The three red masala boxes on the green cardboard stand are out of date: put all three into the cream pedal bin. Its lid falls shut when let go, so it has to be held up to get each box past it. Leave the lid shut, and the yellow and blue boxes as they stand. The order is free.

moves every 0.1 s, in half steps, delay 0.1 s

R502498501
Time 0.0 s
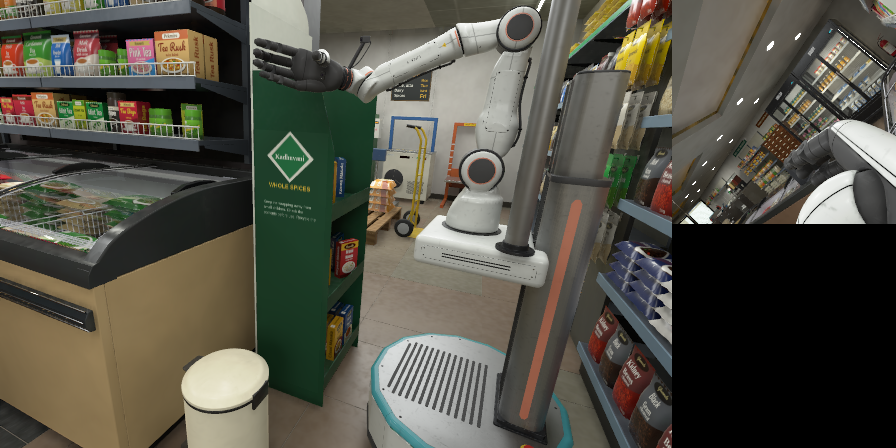C517 R470460479462498408409485538136t521485675i530648677m506649678r482650673l460647646e617438492

hold
Ri501500500m501500500r500485502l500497502
Ri503500500m502500500r501441491l502469509
Rm503500500r502416458l509424494
Ri503501500r503428424l511413455
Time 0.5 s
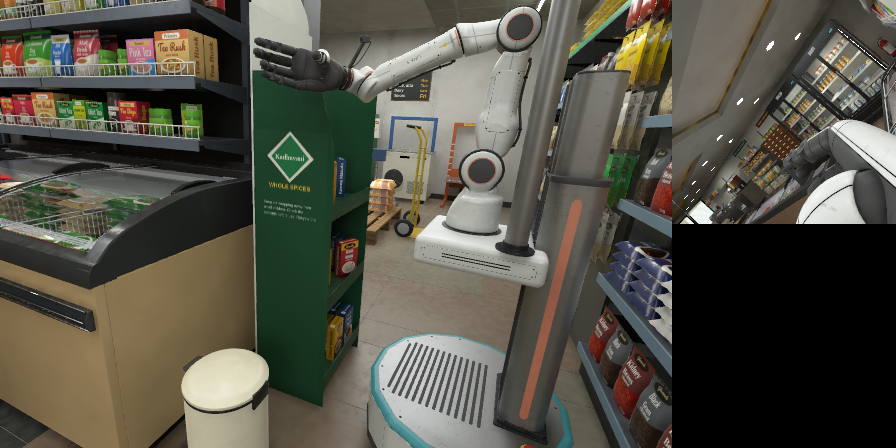C517 R470460479462498408409485538136t521485675i532648677m507649678r483610671l461628653e617438492

Rr501466432l506444432
Rr501493463l502483450
Rr501500491l501500480
Ri500499500r501500498l501501494
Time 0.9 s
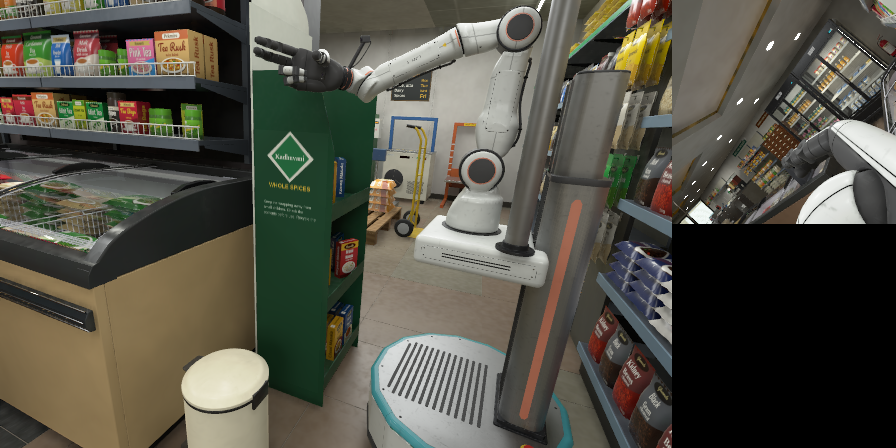C517 R470460479462498408409485538136t521484675i534648677m509649678r485557595l469555590e617438492

R508502500502498501500t500506502i500494501m500494500l501501495
R520506497504496501500t500511502i500489501m500488500r500500499
R535508495507494504500t500511501i500492499m500488500
R550514492511492505500t500511500i500496498m500488500
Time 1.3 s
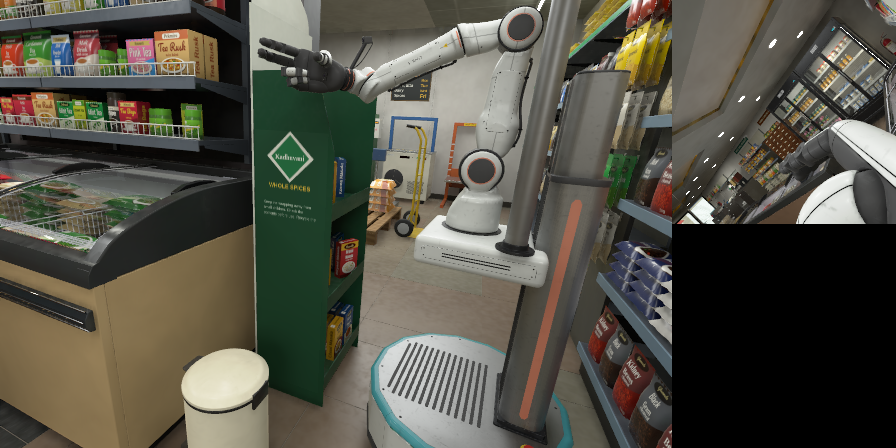C517 R473461478463500407408484536125t522492677i534637680m509641678r486557594l470555585e618439492

R564518493515488504500t500509499i500495498m500488500
R580524498519484506500t500511500i500490500m500488500
R590528507523482509500t500512500i500488500m500488500
R598530515525480507500t500512500i500487500m500489500
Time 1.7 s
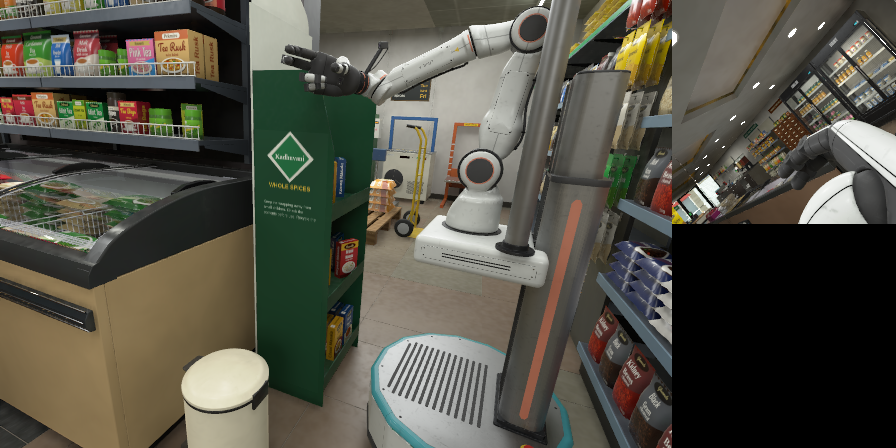C517 R488467477471510405406476526101t522505677i533628678m509626678r486557594l470555585e624440488

R599530524527480506500t500510500i500495500m500495500
R595530531529480506500t500503500i500495500m500496500
R585528545529480506500t500503500i500497500
R569522557530484504500t500503500i500496500m500497500r500500499l500500499
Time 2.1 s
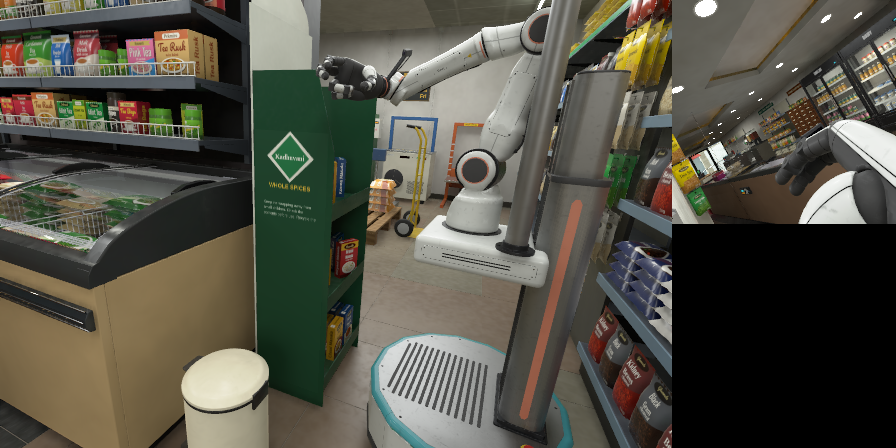C517 R510474483481528406406468510082t522515677i533618678m509618678r486557594l470555585e629442480

R556518574530486502500t500501500i500499500m500499500r500501500
R545514590532486503500t500504500i500497500m500497500r500500499
R534514599530486502500t500499500i500501500m501500500r500500501
R528514606530486502500
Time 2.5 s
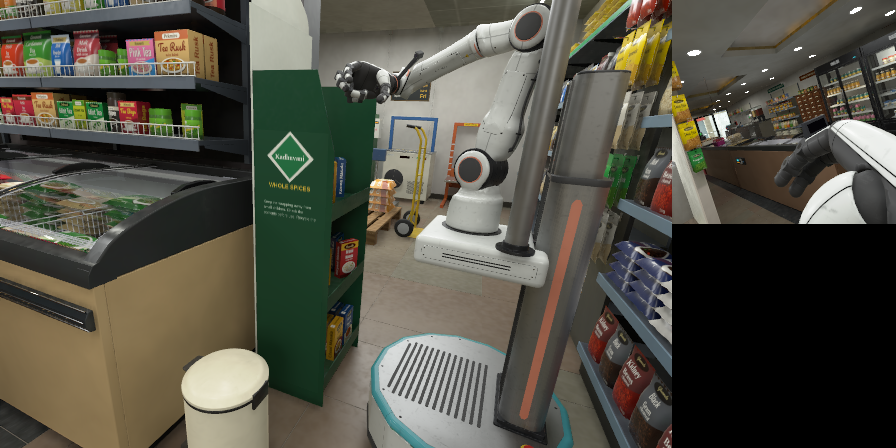C517 R522479500486548414407464495076t522518677i533615678m509615678r486557593l469555584e622441479

R517514607530486502500i500501500
R503514605530486502500m500501500
R484518606529484502500
R468522599527480501500
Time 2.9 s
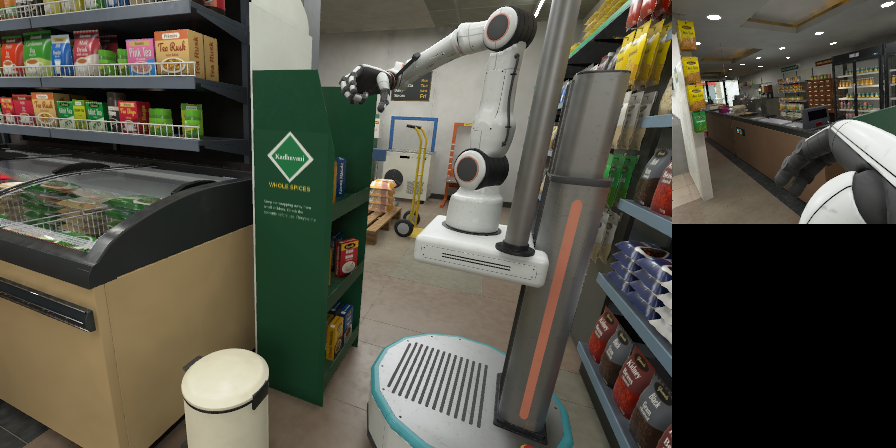C517 R525483523492566425409465479078t522516677i533616678m509616678r486557594l469555584e611438491

R453530591526478503500
R441538583526478503500
R433544572524480503500
R429548567524480505500
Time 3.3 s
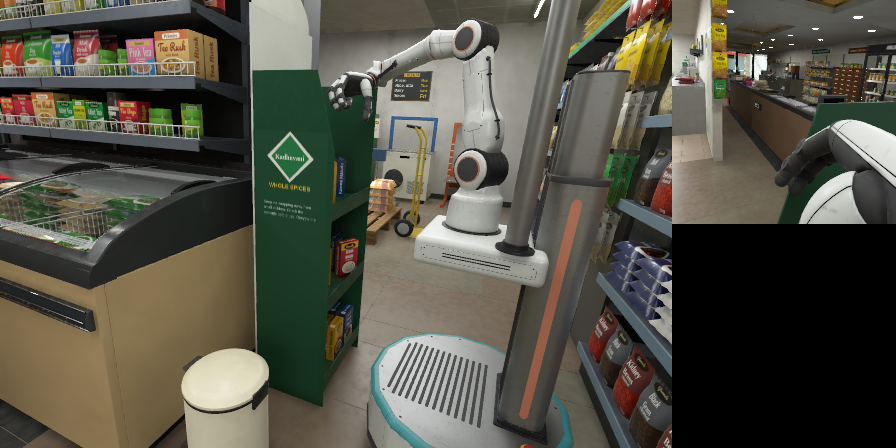C517 R514491543502579438414470458079t522516677i533616678m509616678r486557594l469555584e598441512

R427552560524480505500
R424554555524480505500
R423558553523480507500
R426560549523480507500
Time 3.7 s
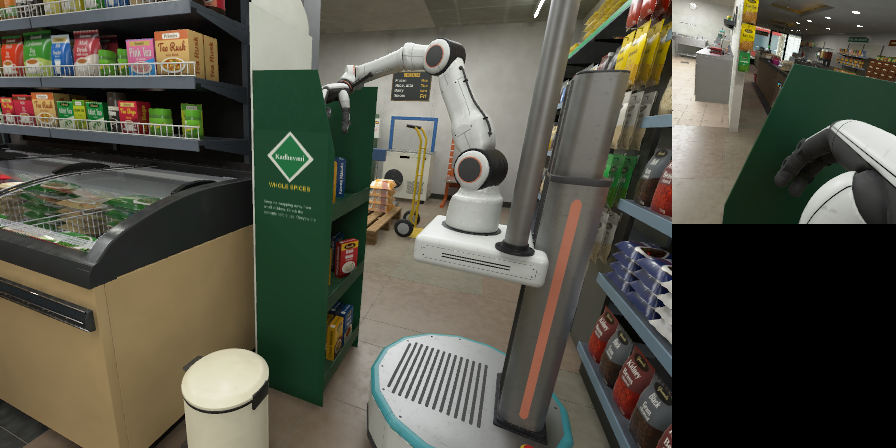C517 R499503557509588453423476441079t522516677i533616678m509616678r486557594l469555584e582449528

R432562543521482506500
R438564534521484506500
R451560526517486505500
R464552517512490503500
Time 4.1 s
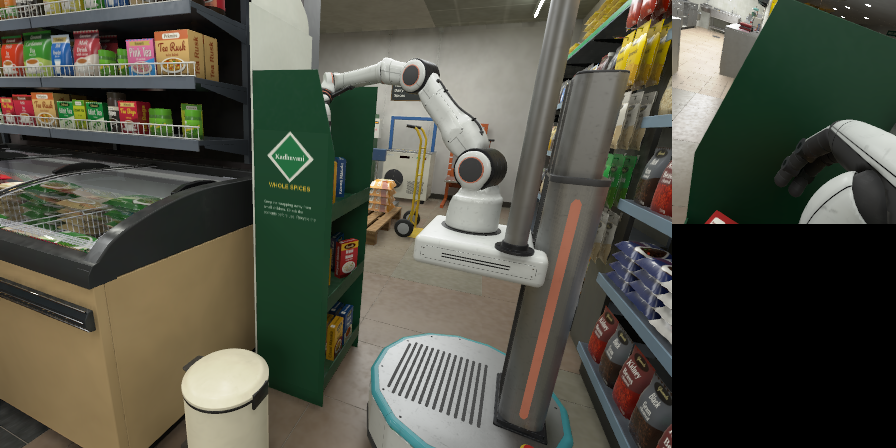C517 R485517566512594467433484428079t522516677i533616678m509616678r486557594l469555584e568462539

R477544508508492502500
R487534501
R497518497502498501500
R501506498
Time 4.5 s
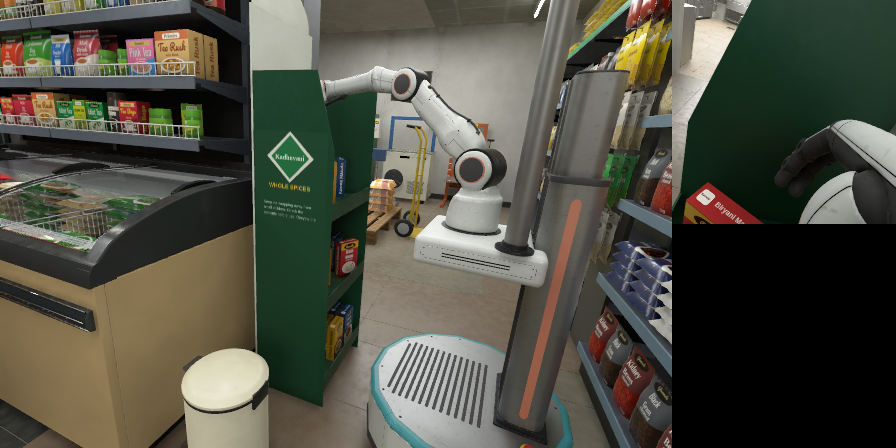C517 R480526568514595472437486424079t522516677i533616678m509616678r486557594l469555584e562468541

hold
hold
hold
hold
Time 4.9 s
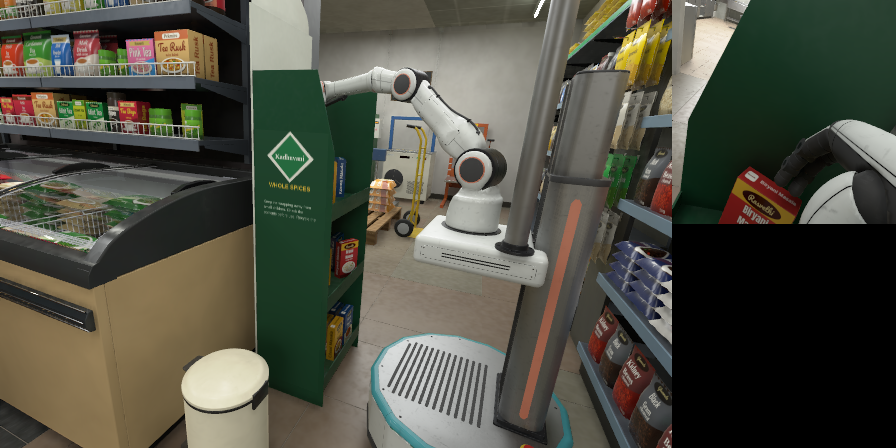C517 R480526568514595472437487423079t522516677i533616678m509616678r486557594l469555584e562468541

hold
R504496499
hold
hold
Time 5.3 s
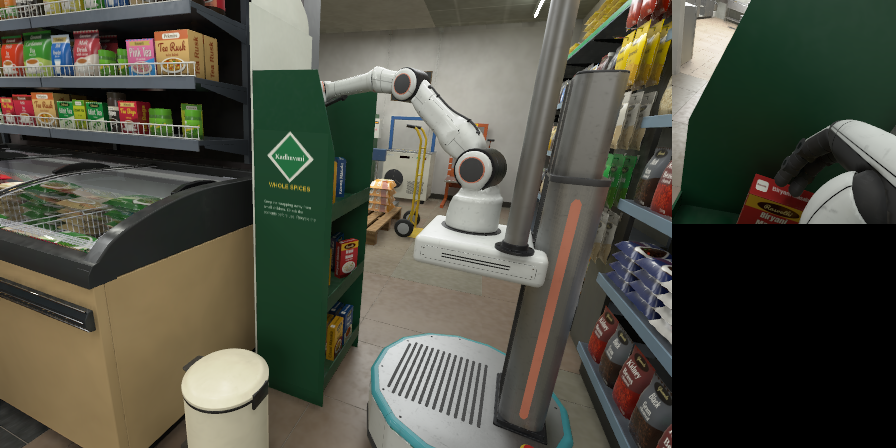C517 R480526568514595472437487423079t522516677i533616678m509616678r486557594l469555584e562468541

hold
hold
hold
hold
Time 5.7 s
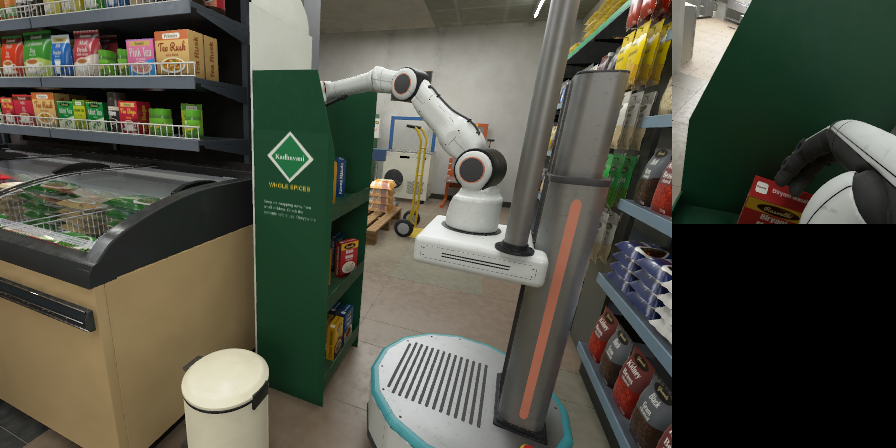C517 R480526568514595472437487423079t522516677i533616678m509616678r486557594l469555584e562468541

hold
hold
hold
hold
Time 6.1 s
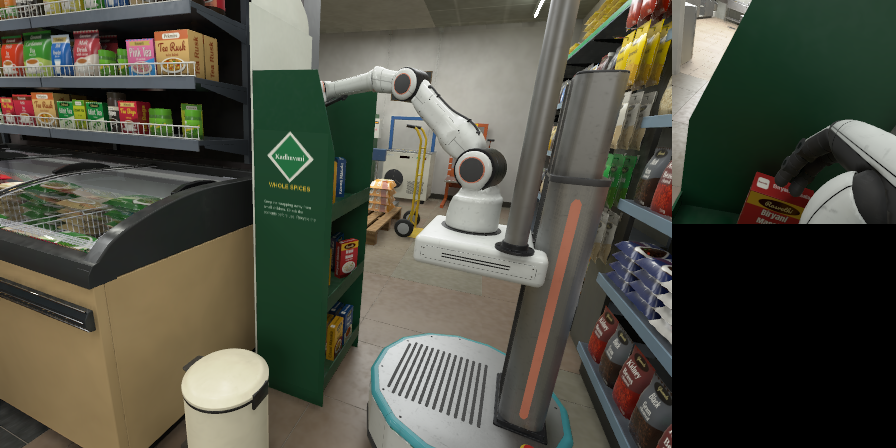C517 R480526568514595472437487423079t522516677i533616678m509616678r486557594l469555584e562468541

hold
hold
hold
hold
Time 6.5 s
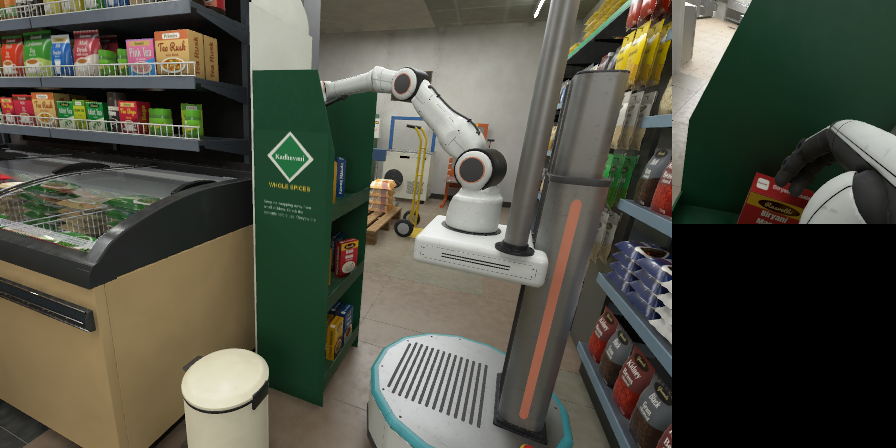C517 R480526568514595472437487423079t522516677i533616678m509616678r486557594l469555584e562468541

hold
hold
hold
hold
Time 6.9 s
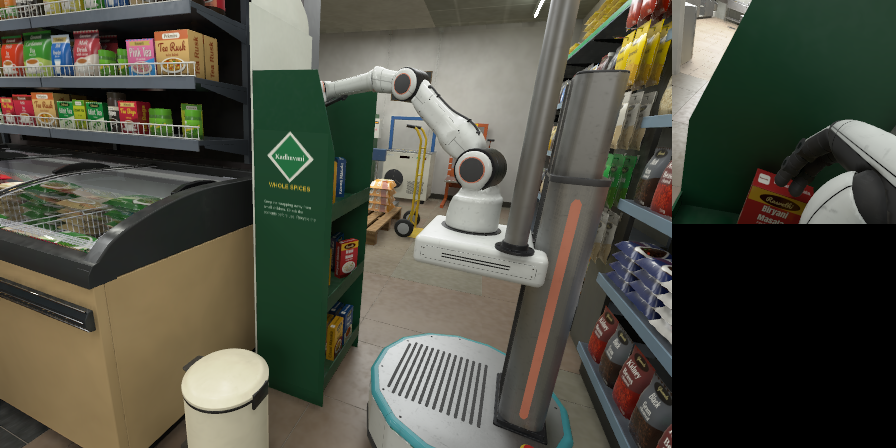C517 R480526568514595472437487423079t522516677i533616678m509616678r486557594l469555584e562468541

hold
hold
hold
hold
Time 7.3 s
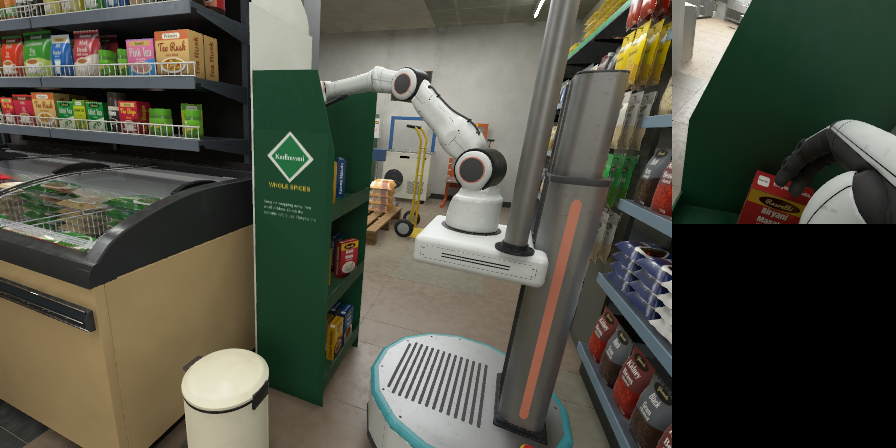C517 R480526568514595472437487423079t522516677i533616678m509616678r486557594l469555584e562468541

hold
hold
R493498496497500503500t500502500i500498500m500498500
R482500491493500504500t500507500i500493500m500493500
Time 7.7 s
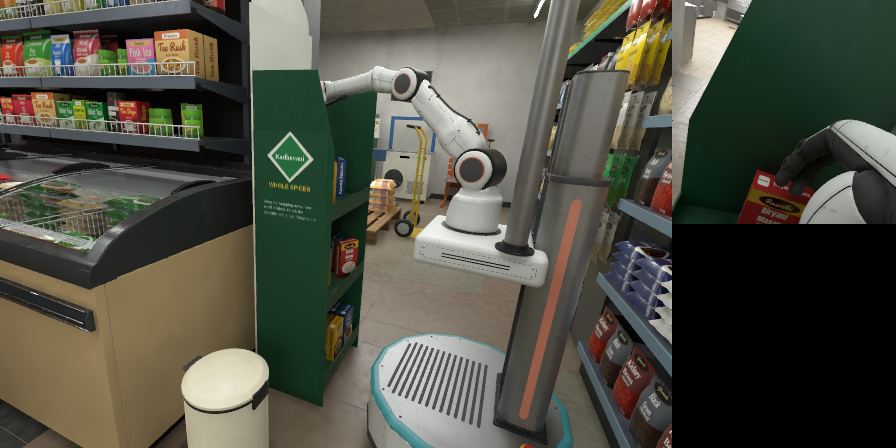C517 R480526568513595472437486424079t522516677i533616678m509616678r486557594l469555584e562468541

R471502484488502507500t500506500
R464504479485502510500t500508500i500497500m500497500r500500498l501500499
R460504478484502512500t500501500i500499500m500498500r500500499l501500500
R459510476482502513500t500503500i500495500m500495500
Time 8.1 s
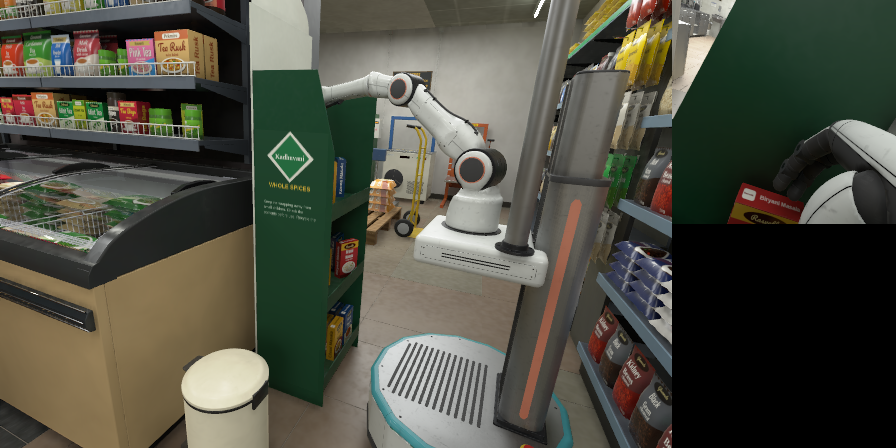C517 R473527564508593463438475426065t522524677i533610678m509610678r486557593l470555584e559471543

R463516475482502512500t500503500r500500501l500500501
R469522477487502509500t500504500i500495500m500496500
R484524483492502506500t500505499m500497499
R498518491t500514498i500493499m500493498r500501496l500501497
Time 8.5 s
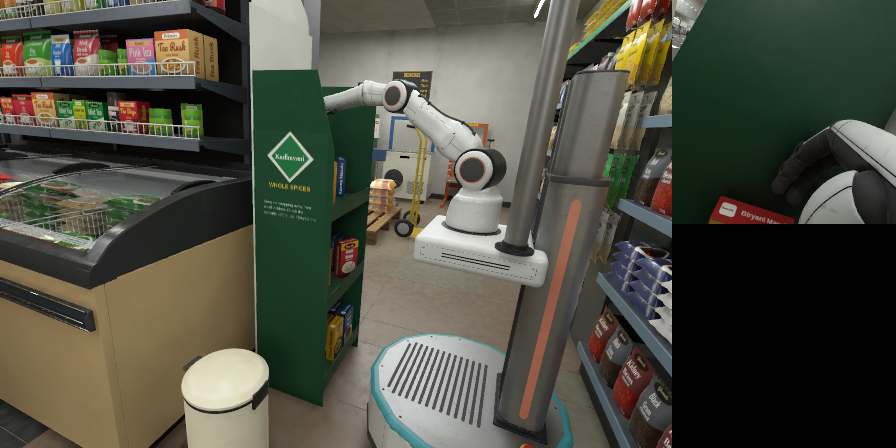C517 R464531558501588453439463430057t522527677i533605678m509605678r486557594l470555585e556477545

R502510499t500501500i500499500m500499500r500500499l501500500
Ri500501500m500502501r500500501
Rr500500502
Rl500500501
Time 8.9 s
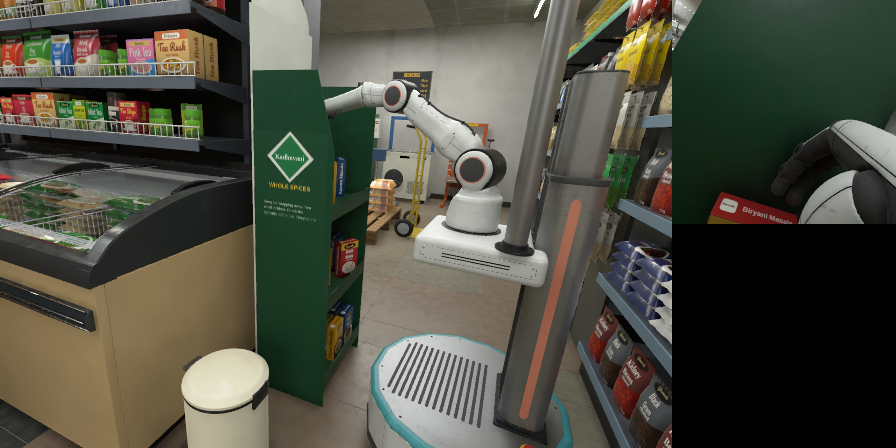C517 R464533558500588452439462431052t522530676i533603678m509604678r486557594l470555584e556477545

R502500499
R502506494
R500512492
R501516490
R501520490
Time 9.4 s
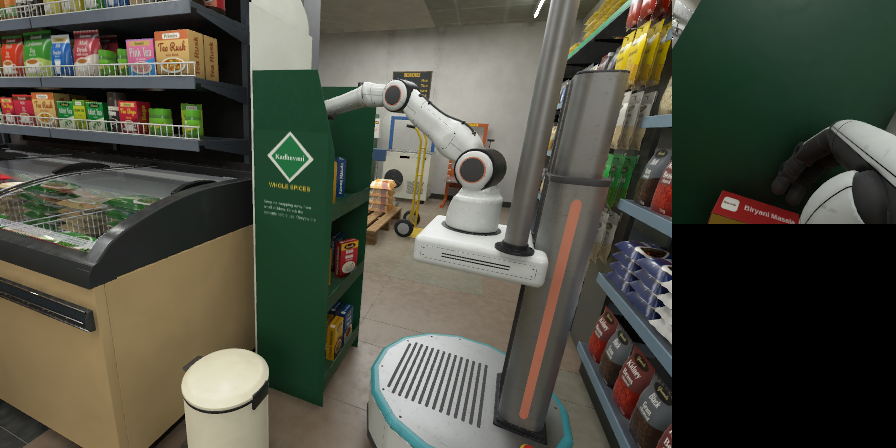C517 R464534557500588452439462431053t522529677i533604678m509603678r486557594l470555585e556476544

R500522492
R502524494m500504501
R502522494m500505501
R502522494
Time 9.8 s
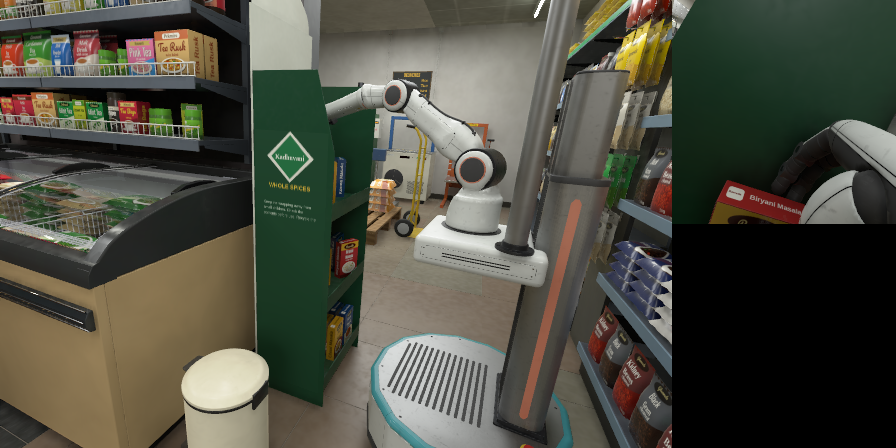C517 R464539557499587452439461431053t522529677i533604678m509601677r486557594l470555585e556476544

R502522494m500506501
R502520492m500506501
R502512492m500507501
hold
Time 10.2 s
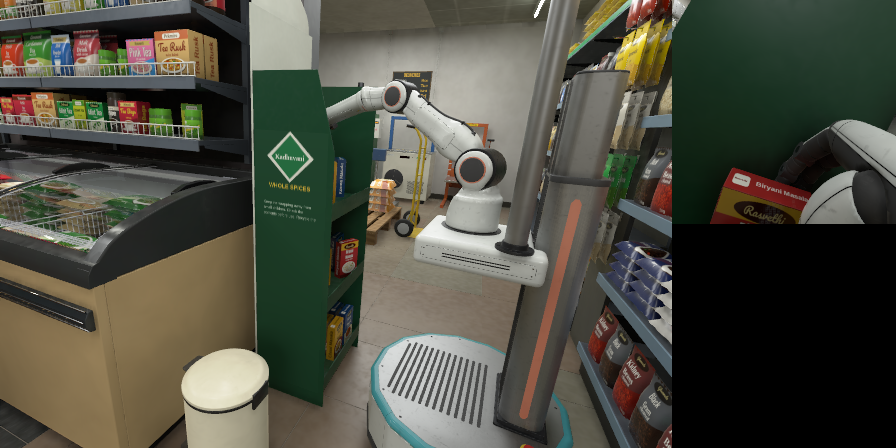C517 R465543557499587451439461431053t522529677i533604678m509602677r486557594l470555585e555477545

R500502494m500507501
Rm500508501
Rt500503500i500498500m500502501
Rt500505500i500496500m500497501
Ri500496500
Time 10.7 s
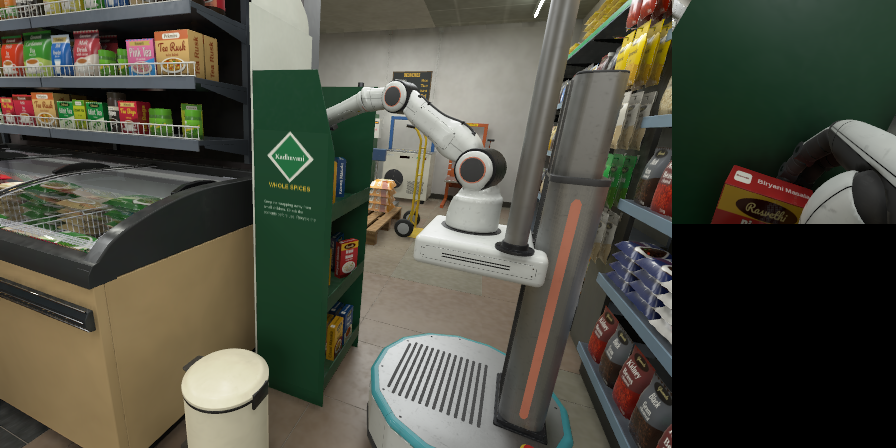C517 R465543557499587451439461431051t522530677i533603678m509602677r486557594l470555585e555477545

Rt499504500i500496500m500496500
Rt499504500i500496500m500495500
Rt500504500i500496500
Rt500499500i500496500m500501500
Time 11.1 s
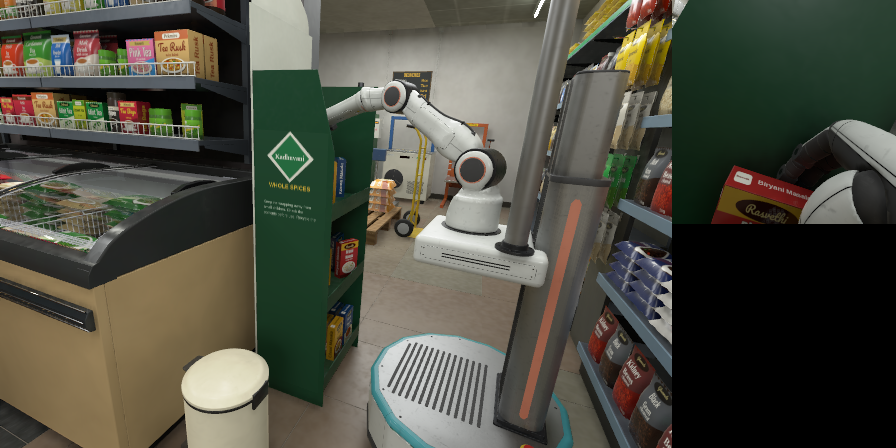C517 R465544556500588452439462431041t521535677i533598678m509597678r486557594l470555585e555477544

R502498499i500496500
Ri500495500
Ri500495500
Rt501507499i500499500m500498500l500500499
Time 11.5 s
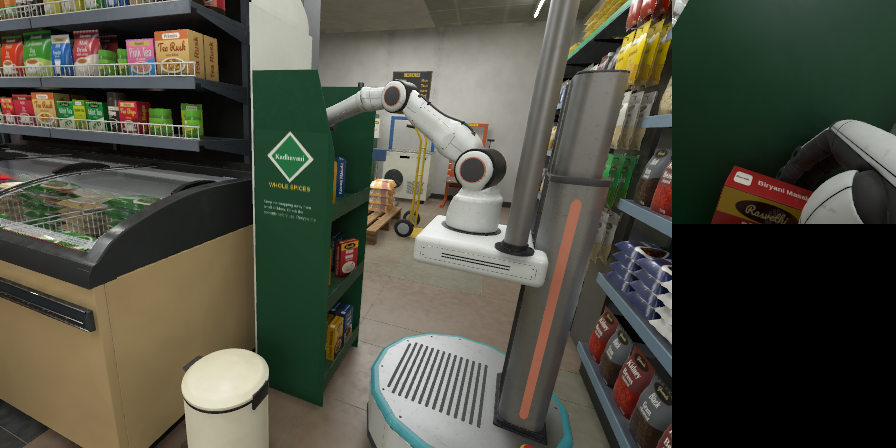C517 R465544556500588452439462431041t521533677i533593678m508597678r486557594l470555585e555477544

Rt501518496i499495498m500493498r500500496l500501497
Rt502528493i499490497m500488496l501501496
Rt502527493i498487496m500488496r500500496
Rt502526493i498485496m500487496r500500496l501501496
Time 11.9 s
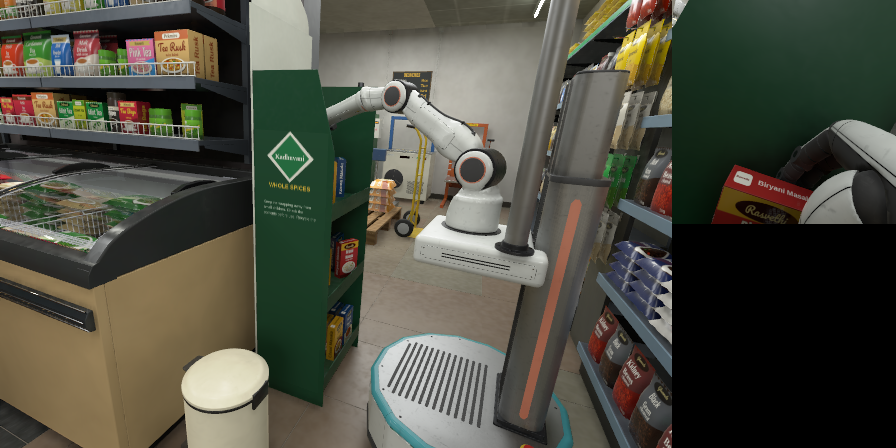C517 R465544556500588452439462431034t521539676i534593678m509595677r486557590l470556581e555477544

R502490501t502526493r500500496
R504480501t502526492r500500496l501501497
R512468503t503527492r500501496l500501497
R518462503
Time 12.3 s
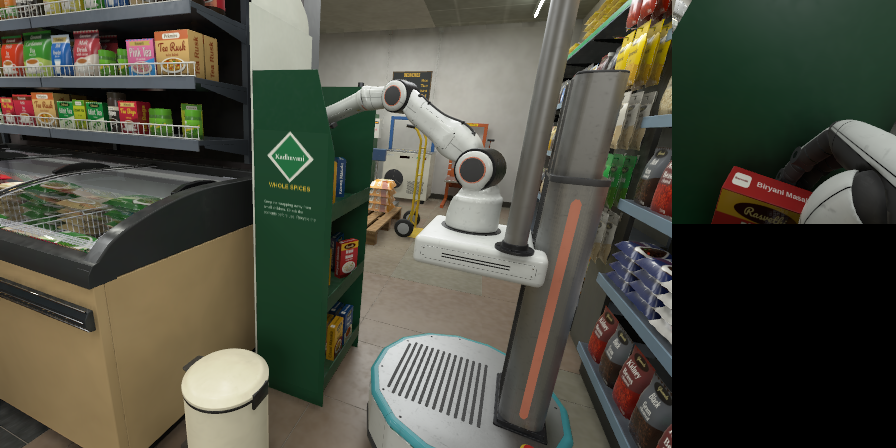C517 R465541556500588452439462431032t521538676i533591678m509593677r486557586l470557578e555477544

R523464507r500501496l500501497
R525470507
R523478507r499501497l500501497
R518486503
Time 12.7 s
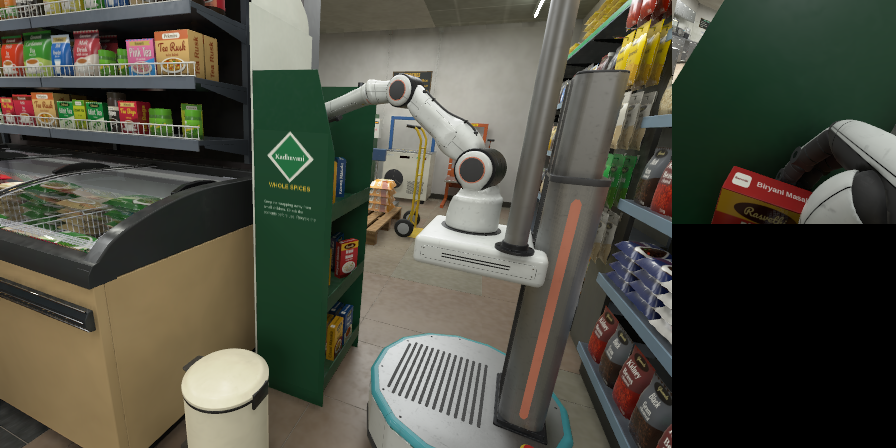C517 R470534558499588452439462431032t521539676i533591678m509593677r486558582l470559574e559472543

Rr499502498
R504496499
hold
hold
R513494498501500498500
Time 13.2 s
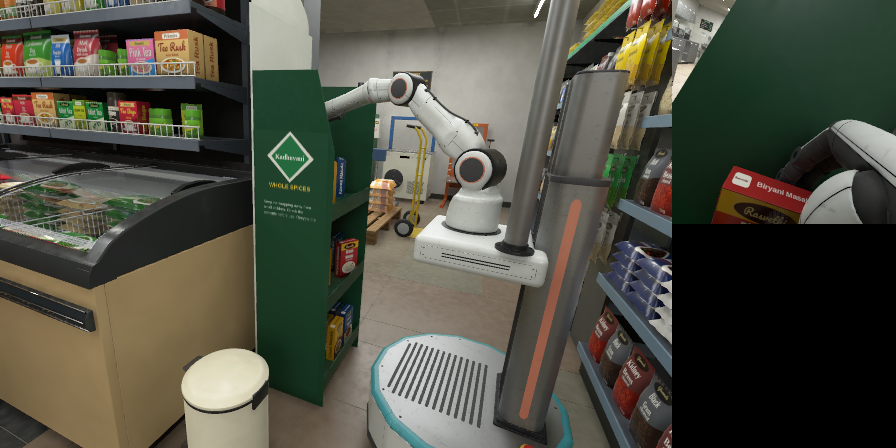C517 R471533558500588452439462431032t521539676i533591678m509593677r486560580l469559573e560471543

R526488497503502497500
R541482493505506495500
R555478491506508493500
R571474485507508491500
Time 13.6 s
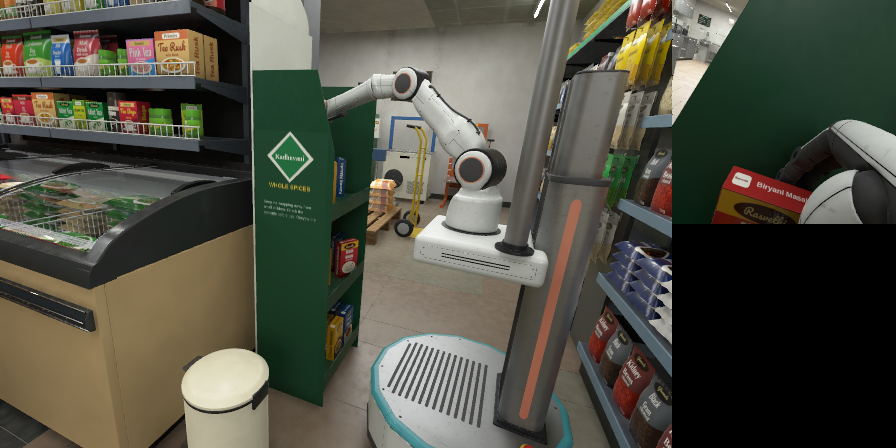C517 R476532557501589454436465431032t521539676i533591678m509593677r486560580l469559573e564466541

R585474481509510490500
R595476475512512489500
R602480469514512487500
R606486464514512487500
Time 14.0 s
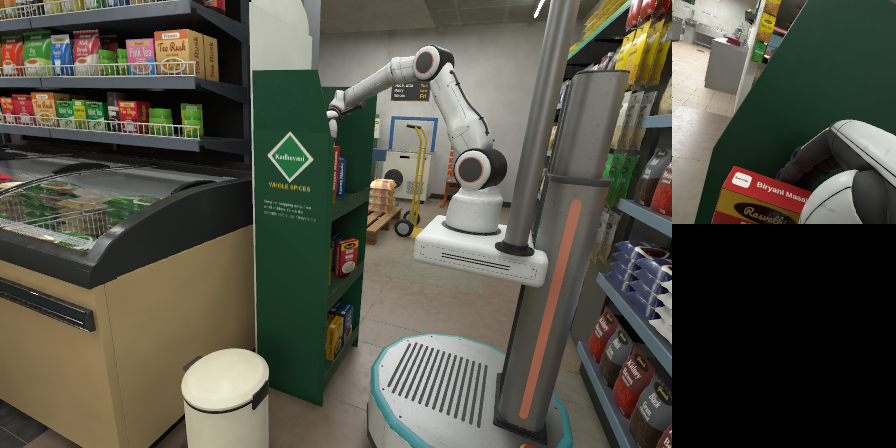C517 R494527554503591460429473435032t521539676i533591678m509593677r486560580l469559573e578451530

R603494461514512487500
R602506454516512488500
R598514449516512486500
R585524441516510486500
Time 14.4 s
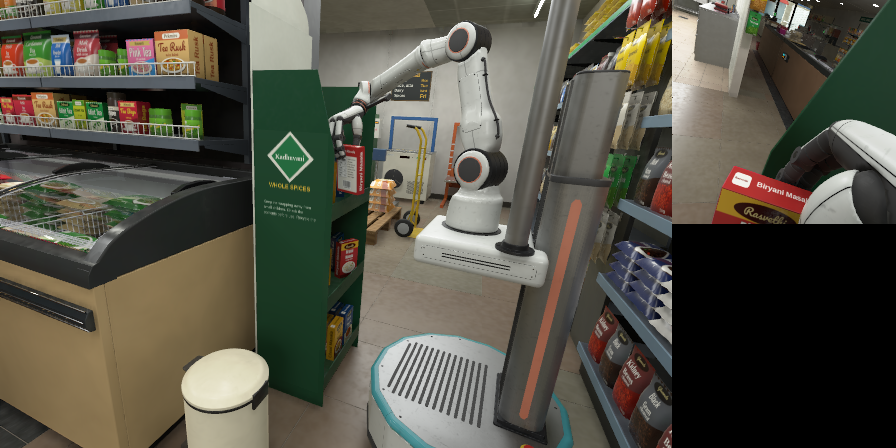C517 R516527546506595470421486440032t521539676i533591678m509593677r486560580l469559573e596441511

R573532434516510488500
R556540420516508488500
R542546410515508490500
R523548405515506492500
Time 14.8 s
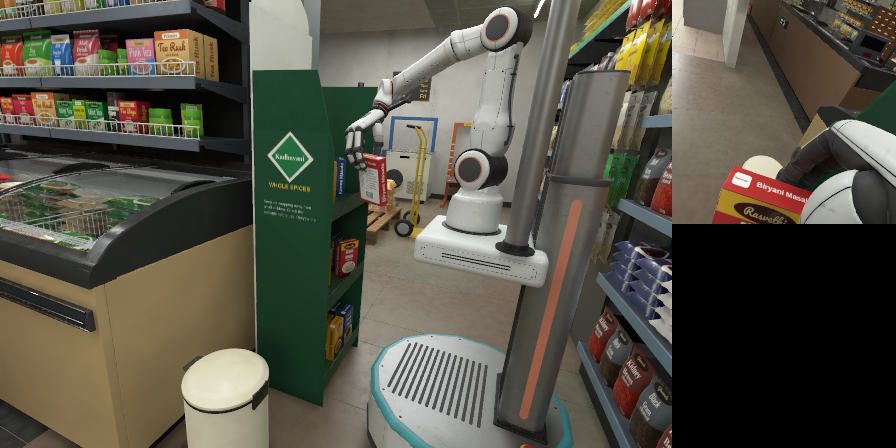C517 R532534532512597481415500447032t521539676i533591678m509593677r486560580l469559573e612438491

R509550405514506494500
R490548412511506497500
R472546423509508498500
R449544438508510500500
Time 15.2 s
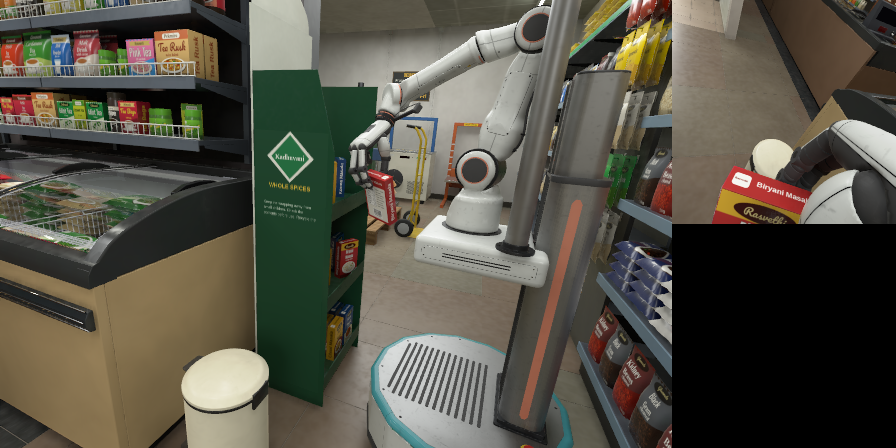C517 R535545512517598492413511452032t521539676i533591678m509593677r486560580l469559573e627441482

R431544449510512501500
R415546461510514503500
R406544471509514505500
R402544478509514507500
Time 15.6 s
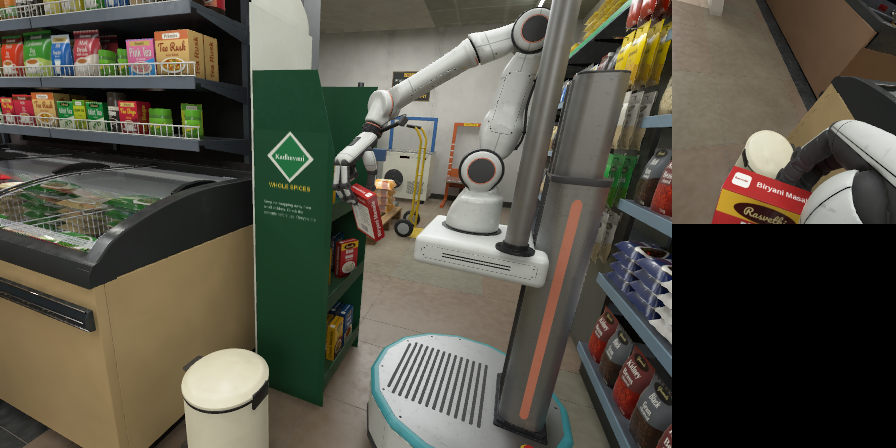C517 R521555501519598498410517460032t521539676i533591678m509593677r486560580l469559573e623439490

R399546483508516509500
R401548488505516510500
R401548490507514510500
R402550495507514510500
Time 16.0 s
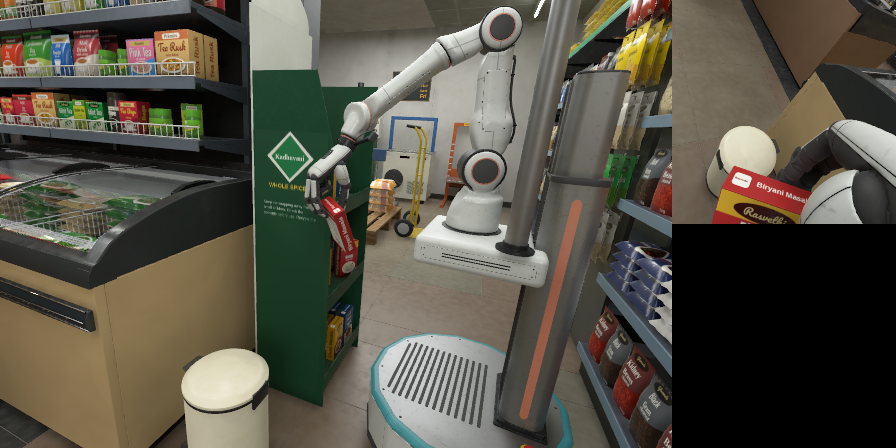C517 R500566497517598502406517471032t521539676i533591678m509593677r486560580l469559573e603438496

R405550498507514512500
R406554502505514512500
R408554503504512514500
R405558504504512514500
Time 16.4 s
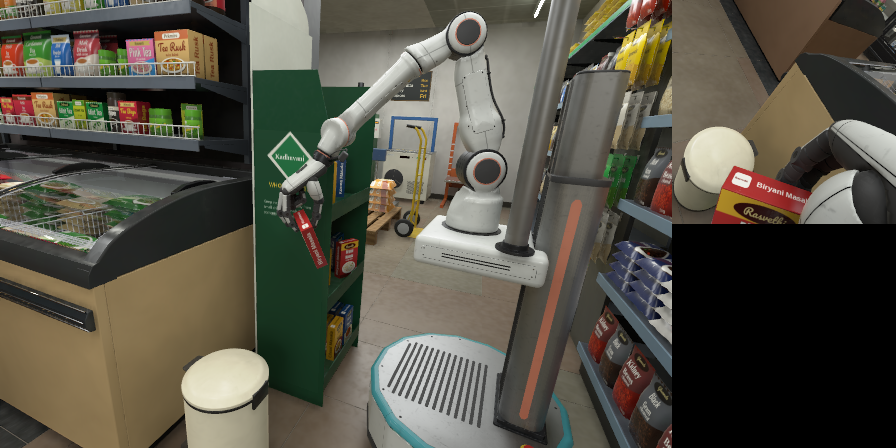C517 R480577497513599506403514482032t521539676i533591678m509593677r486560580l469559573e582442497

R409556505504512516500
R411558506504510516500
R414558509504510516500
R421554508502510515500
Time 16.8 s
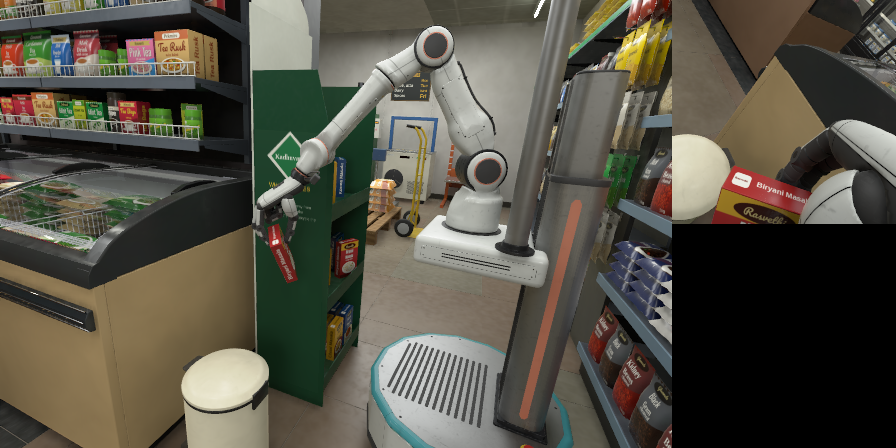C517 R459591498505600507401506490032t521539676i533591678m509593677r486560580l469559573e562452497

R427550508500508515500
R427552508499506516500
R420558510499506518500
R418564512497506518500
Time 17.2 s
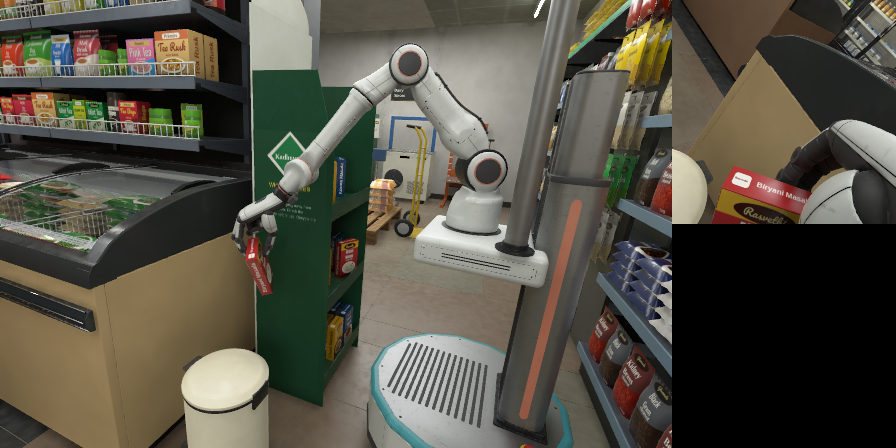C517 R442603500497600508400497496032t521539676i533591678m509593677r486560580l469559573e548463498

R418566516494506519500
R420566519494506521500
R419570521494506521500
R426568520494504521500
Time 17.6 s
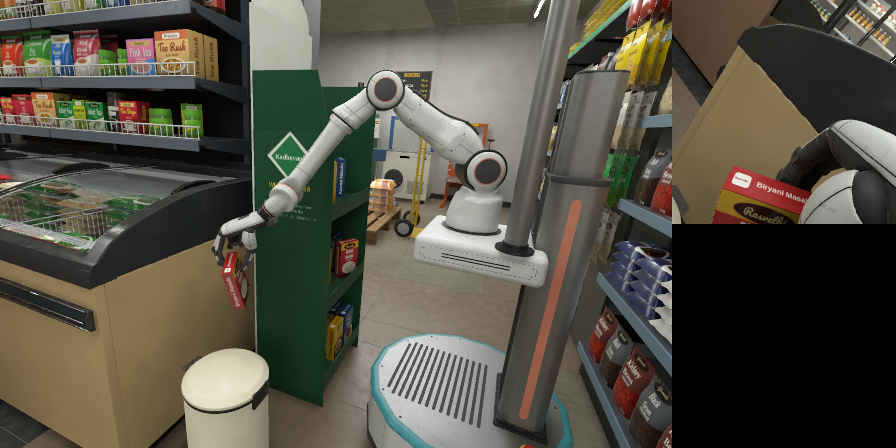C517 R424617502485599504401485501032t521539676i533591678m509593677r486560580l469559573e534480500

R432562520494504521500
R441552518494504519500
R451546517495502517500
R464536517496502515500
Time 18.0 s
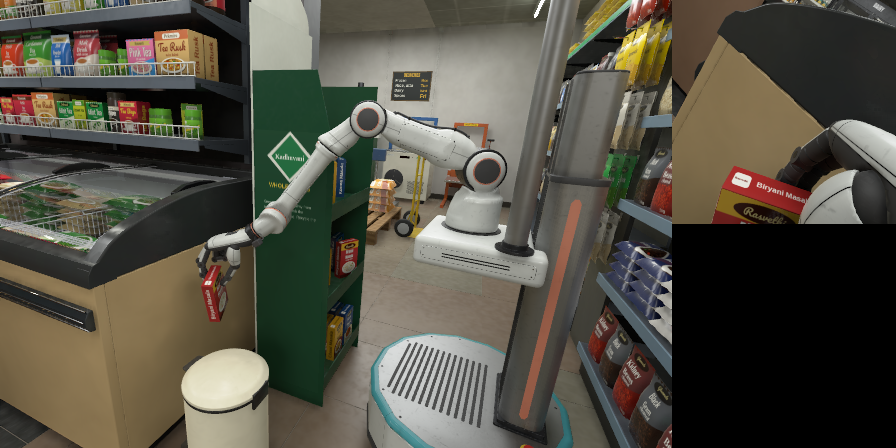C517 R408630505473596500404473505032t521539676i533591678m509593677r486560580l469559573e525499502

R475524514499502512500
R487514509
R496506505
R501500504499500502500
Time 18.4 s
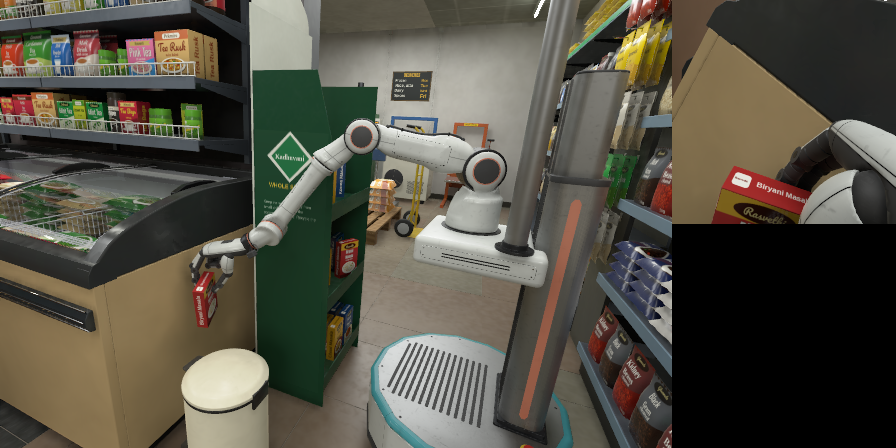C517 R402636506466594499406467506032t521539676i533591678m509593677r486560580l469559573e523509504

hold
hold
R500496500
R500498500
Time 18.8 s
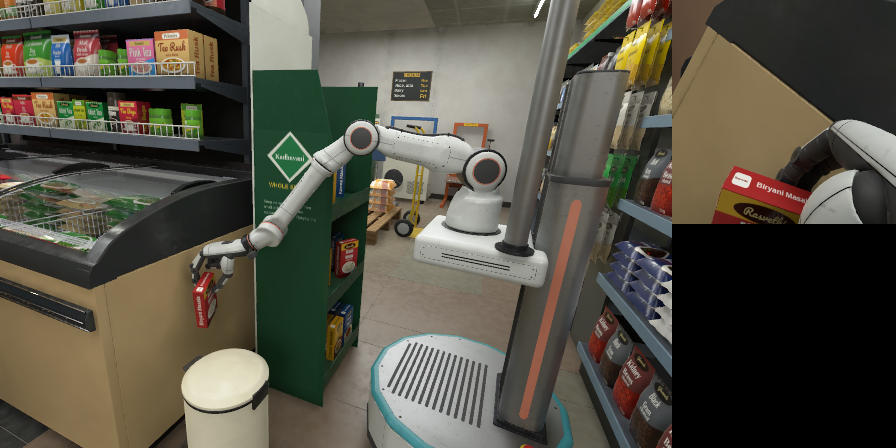C517 R401637507466594498406466506032t521539676i533591678m509593677r486560580l469559573e523510504

R502506501e501510498
R502518501e500522500
R502526501e500530500
R502534501e500538500
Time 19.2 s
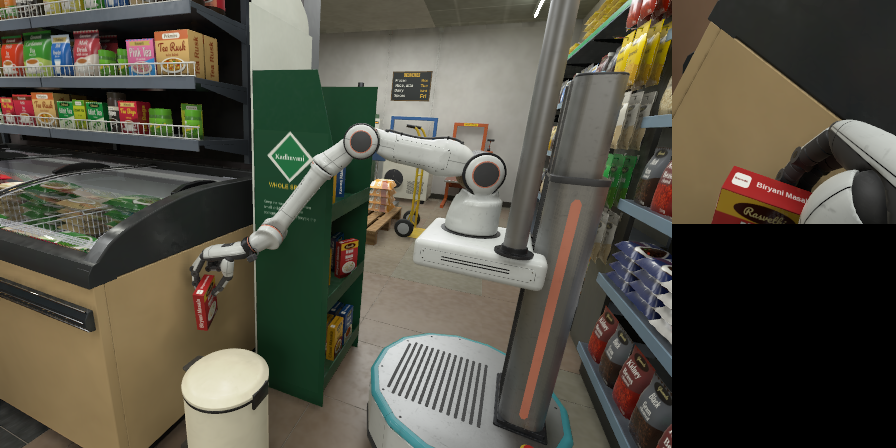C517 R401640507466594498406466506032t521539676i533591678m509593677r486560580l469559573e523512504

R502544501e500546500
R502548501e498552499
R502546501499502502500e498550499
R502540501e500544500
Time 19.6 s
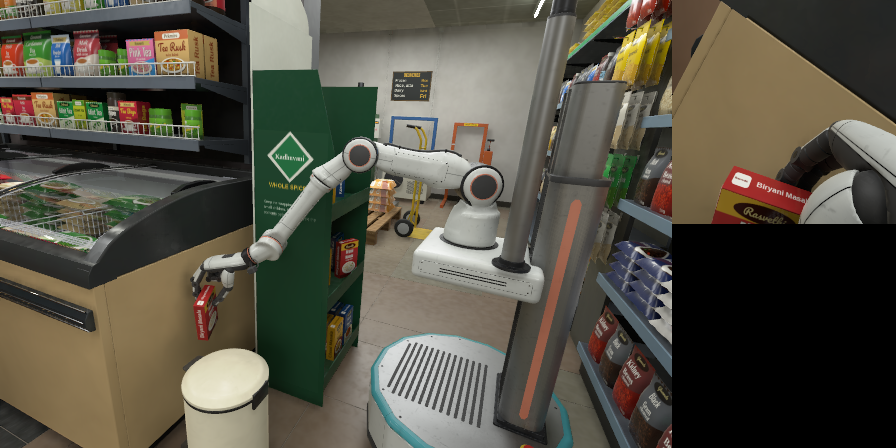C517 R401650507466594498406466506032t521539676i533591678m509593677r486560580l469559573e522521504

R502540501t502528491i499488496m499490497r500502499e500544500
R500538500e500544500
R502542501e500546500
R502540501e500544500
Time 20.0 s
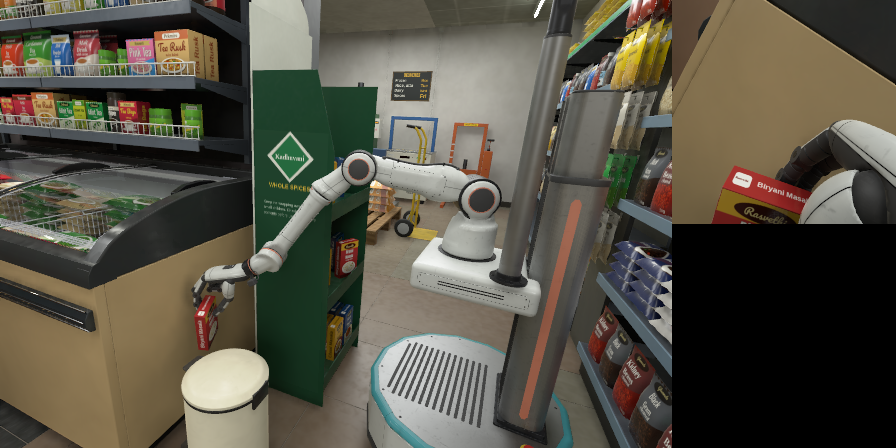C517 R401660507465594498406466507032t521539676i534591677m509593677r486561579l469559572e522531504

R502536501e500540500
R502532501e500538500
R500536500e500542500
R502540501e500544500
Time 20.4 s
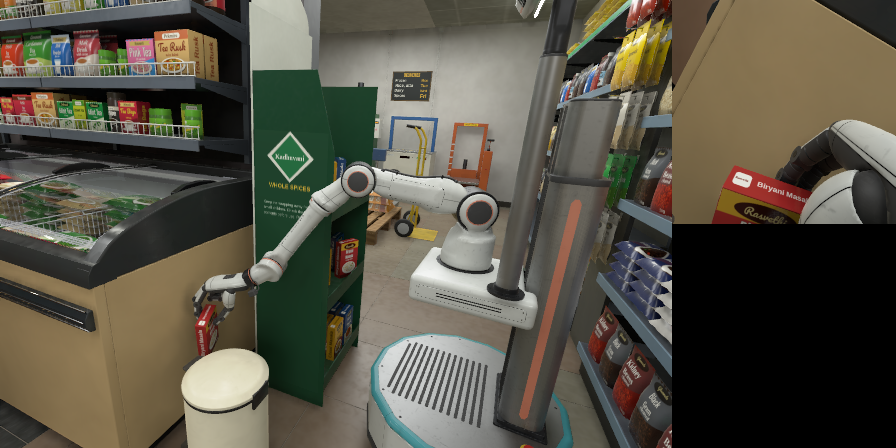C517 R401669507465594499406465507032t521539676i534592677m509593677r486561579l469559572e522540504

R502540501e500544500
R502540501e500544500
R500540500e500544500
R502538501e500542500
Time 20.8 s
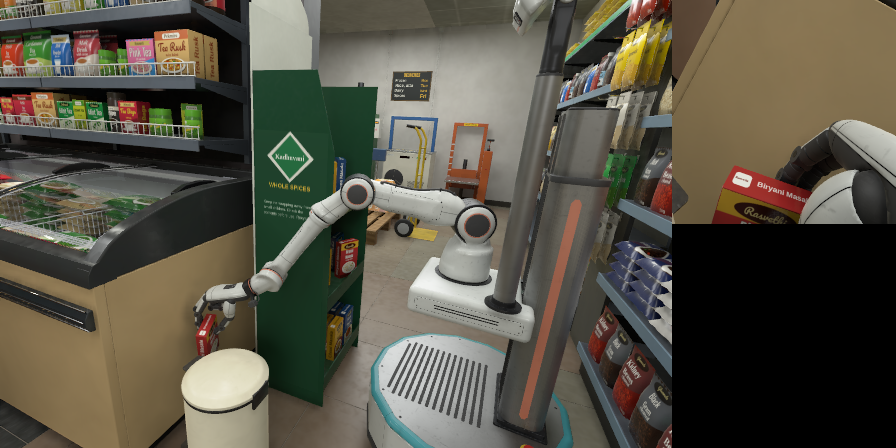C517 R401678507465594499406465507032t521539676i534592677m509593677r486561579l469559572e522550504

R502536501e500542500
R502540501e500544500
R500542500e500546500
R500536500e500542500
